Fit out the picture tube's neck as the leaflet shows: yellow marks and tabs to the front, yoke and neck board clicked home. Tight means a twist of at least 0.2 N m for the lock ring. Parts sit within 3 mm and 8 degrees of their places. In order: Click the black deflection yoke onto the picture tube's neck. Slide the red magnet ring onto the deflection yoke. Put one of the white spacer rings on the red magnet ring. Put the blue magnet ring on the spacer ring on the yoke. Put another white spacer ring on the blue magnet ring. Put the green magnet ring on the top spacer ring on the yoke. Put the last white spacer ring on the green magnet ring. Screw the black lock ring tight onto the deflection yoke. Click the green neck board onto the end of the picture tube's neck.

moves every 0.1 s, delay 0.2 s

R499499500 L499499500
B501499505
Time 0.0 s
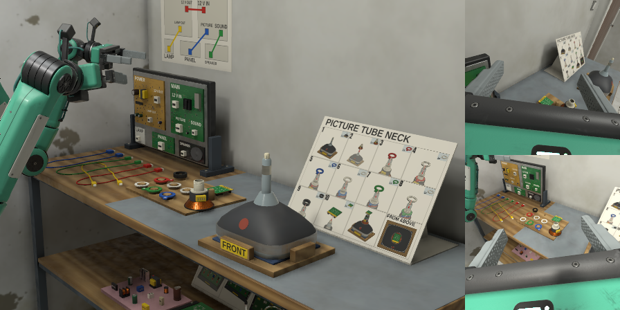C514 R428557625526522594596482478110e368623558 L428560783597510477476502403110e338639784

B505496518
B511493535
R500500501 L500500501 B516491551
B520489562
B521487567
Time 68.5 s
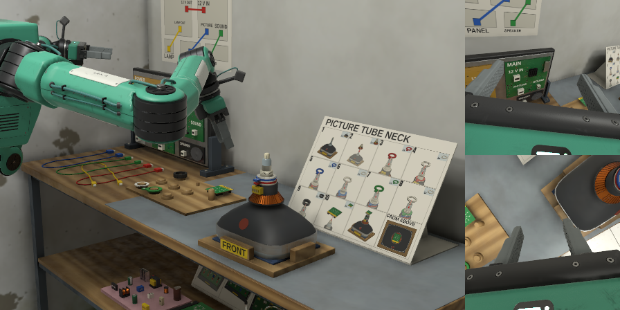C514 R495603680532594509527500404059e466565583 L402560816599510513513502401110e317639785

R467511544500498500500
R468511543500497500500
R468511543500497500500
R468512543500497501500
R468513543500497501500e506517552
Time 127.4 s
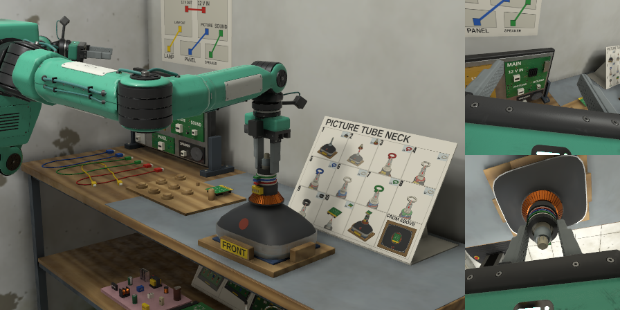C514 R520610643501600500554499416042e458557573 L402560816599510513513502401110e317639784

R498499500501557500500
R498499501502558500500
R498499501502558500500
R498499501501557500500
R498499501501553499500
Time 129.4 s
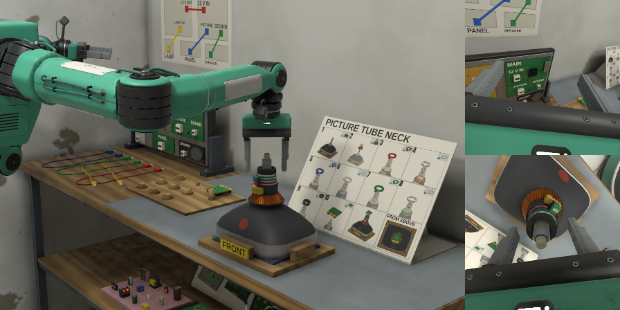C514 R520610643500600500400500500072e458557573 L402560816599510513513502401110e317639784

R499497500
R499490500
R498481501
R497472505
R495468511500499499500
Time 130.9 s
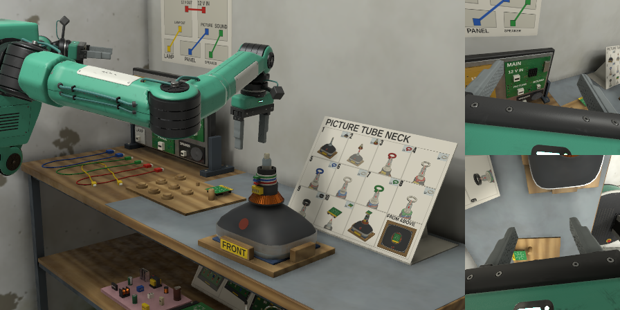C514 R511603677495600506438501422077e471564591 L402560815599510513513502401110e317639784

R488509539507454498500
R488508539507455497500
R488510539508455497500
R488510538508454496500
R488510538509454495500
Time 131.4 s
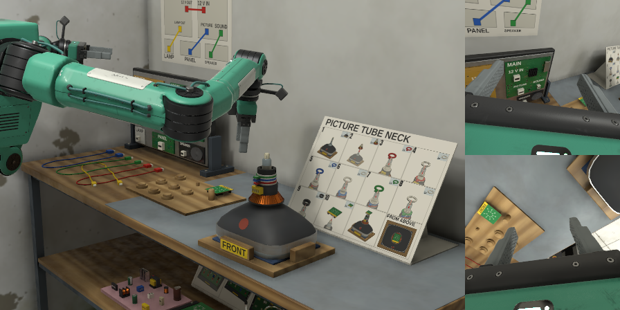C514 R505609698490599512516513402077e476568604 L402560816599510513513502401110e317639784

R488510538509455495500
R488511537509456494500
R488513537510455493500
R488515536510455493500
R488517535510455493500
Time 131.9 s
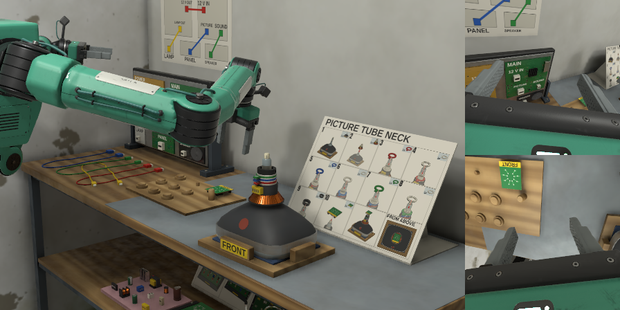C514 R500615717486597518583521448077e479574618 L402560816599510513513502401110e317639784

R489519534511456492500
R489521533512456492500
R489526533511459492500
R489532533511462492500
R490536529508471493500
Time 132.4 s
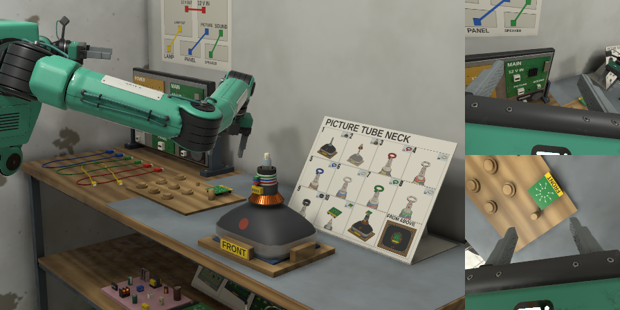C514 R494625736481595524595512528077e479580632 L402560816599510513513502401110e317639784

R493535521505482495500
R495528513503491498500
R497521507
R499510503
hold
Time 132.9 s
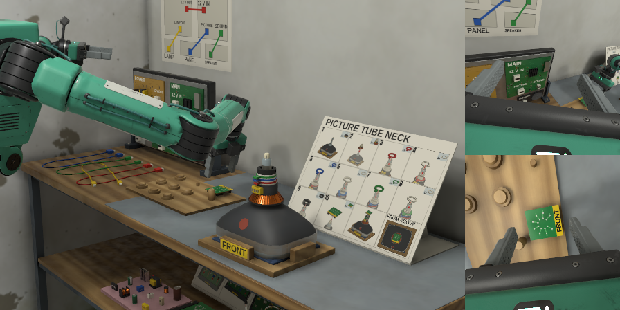C514 R490644748478594526578501563077e476589644 L402560816599510513513502401110e317639784

hold
hold
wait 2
R500499498
hold
hold
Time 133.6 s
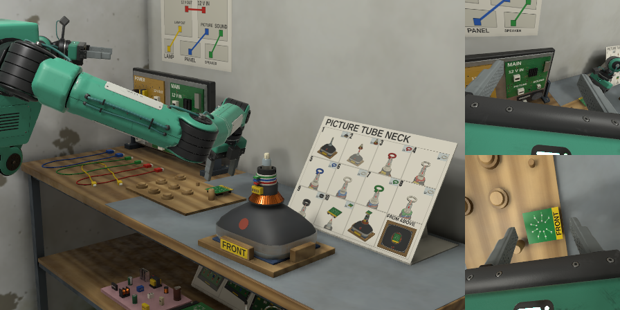C514 R490644748479594526578500562077e476590644 L402560816599510513513502401110e317639784

hold
R498507500500499499500
R497514500
R497519499500499500500
R499519499501499500500
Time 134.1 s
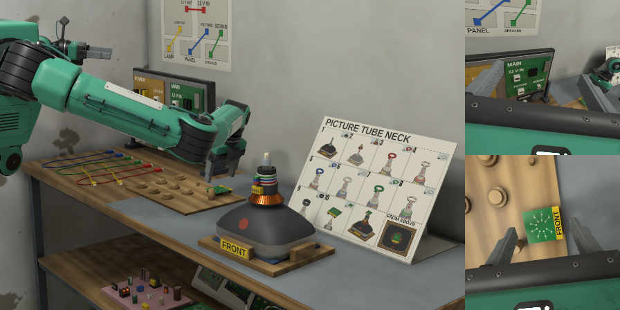C514 R490647748479594526578500563077e476590644 L402560816599510513513502401110e317639784

R499516499
R499511499
R499504500500500500500
hold
hold
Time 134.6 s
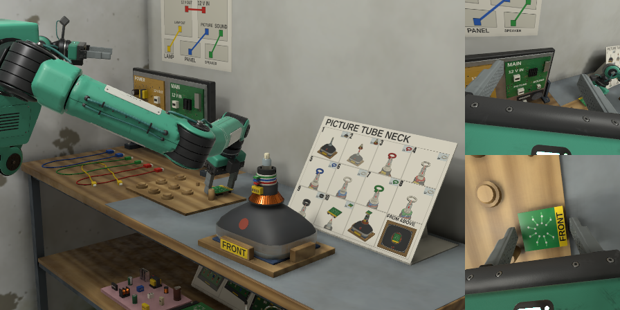C514 R490655748479594527577500564077e474594644 L402560816599510513513502401110e317639784

R499499499500500500460
R499499499500500500460
R499499499500500500460
R499499500500500500490
R499499500500500500490
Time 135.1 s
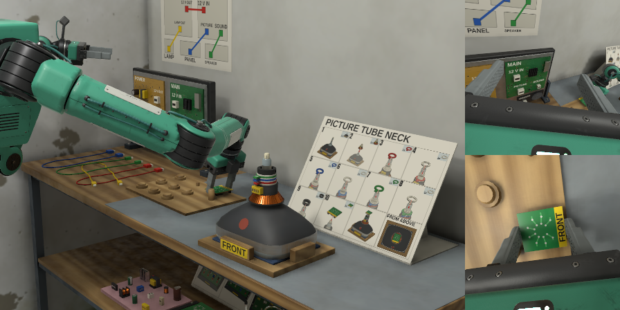C514 R490655748479594526577500564063e474594644 L402560816599510513513502401110e317639784

R499499500500500500490
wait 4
R499494499
R499488499
R500478499
R500470497500502500500
R501459492500509500500
R502451488500517500500
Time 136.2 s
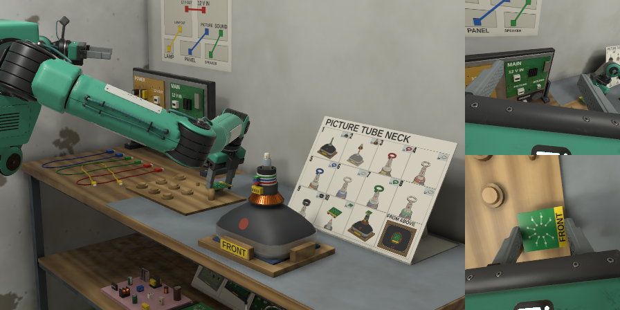C514 R490651748478594526577500564063e475592644 L402560816599510513513502401110e317639784

R503451482500526500500
R504457478501532501500
R505463475501535501500
R505468474500535501500
R506471473500535500500
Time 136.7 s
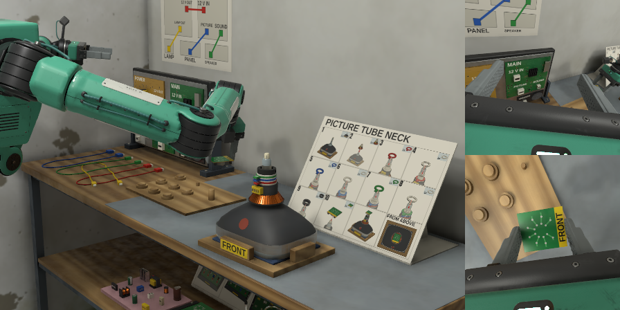C514 R491628741490594532595499532063e478584632 L402560816599510513513502401110e317639784

R506474471500535500500
R507476469500536501500
R507477468500536501500
R507479466500536500500
R507480465500536500500
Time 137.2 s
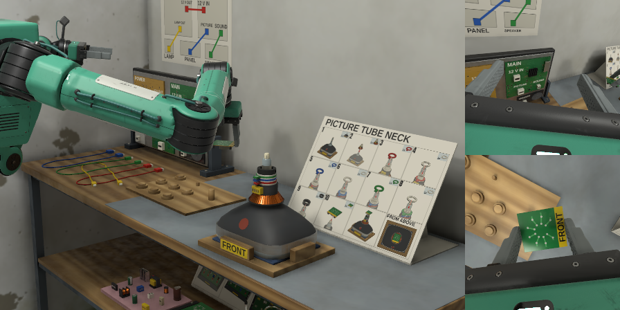C514 R495614726511594533595500469063e478578617 L402560816599510513513502401110e317639784

R507482465500536500500
R507483464500536501500e498488486
R508485463500536500500
R508485463500536500500
R507487463500535500500
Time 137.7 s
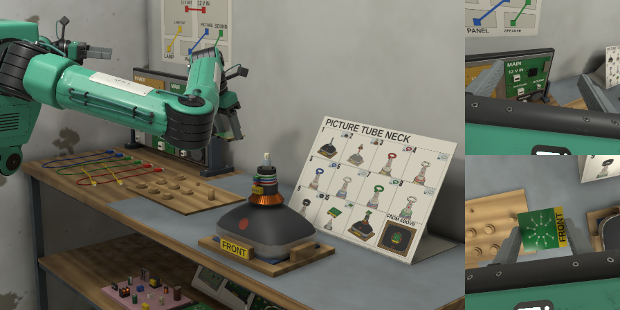C514 R499604708528594520557500418063e476573607 L402560816599510513513502401110e317639784

R508487462500536501500
R507488463500536501500
R508488462500536500500
R508490462499535500500
R508491460500536500500e496487488
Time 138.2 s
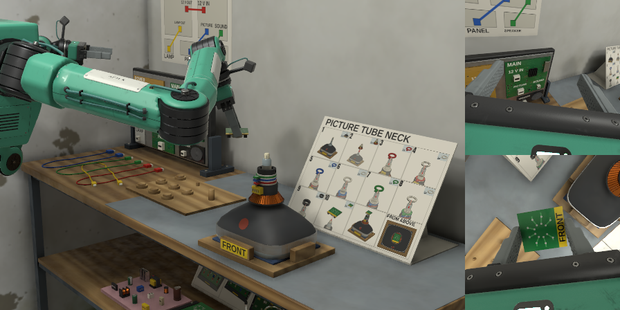C514 R504597688534594499495501400063e474569600 L402560816599510513513502401110e317639785

R508492456500535500500e493483481
R509492451500532500500
R509496451500525501500
R509499456500516500500
R507501466499508500500
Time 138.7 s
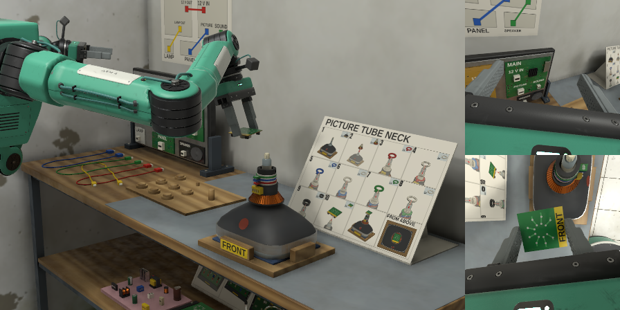C514 R509593666527594479437501422063e470563590 L402560816599510513513502401110e317639784

R504501477
R501501489
hold
hold
R499498500
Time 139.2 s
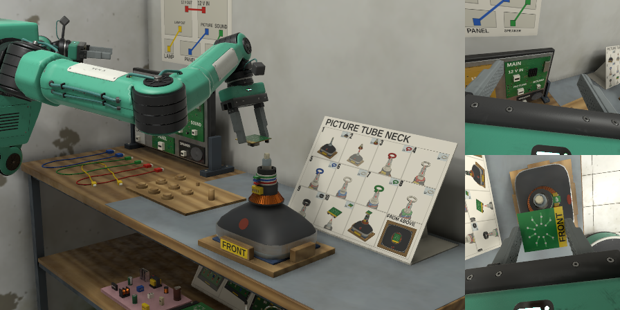C514 R513594651523594474426500433063e464560580 L402560815599510513513502401110e317639784

R499498499
R502499495
R507500491
R512500485
R515501483
